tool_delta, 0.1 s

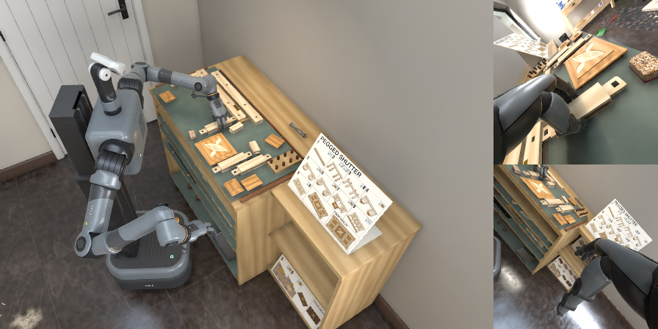R -188 1289 734, 1 100 -1, 67 0 74, 96, tips 17 -13 122, 29 106 123, 6 107 125, -18 107 121. L -149 1433 1493, 3 100 -3, -52 4 85, 37, tips 17 -20 123, 26 -73 125, 6 -73 125, -14 -42 56. Base. Camera 2294, 0 76 65, 100 0 0

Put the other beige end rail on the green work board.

R500500500t500500500i500500500m500500500r500500500 L487499500500500500485t503474493i499515496m500514495r500500500 B500500500
